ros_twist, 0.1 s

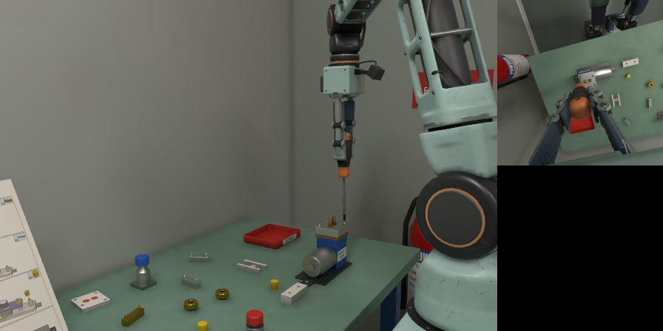R 351 -313 273, 0 -1 -100, -3 100 -1, 30. Base. Camera -69 605 402, 59 -79 -16, -80 -60 -2

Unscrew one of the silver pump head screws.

twist: {linear: {x: 0.001, y: -0.003, z: -0.019}, angular: {x: 0.00, y: 0.00, z: 0.00}}
gripper: {position: 0.021}
cmd_vel: {linear: {x: 0.000, y: 0.000}, angular: {z: 0.00}}
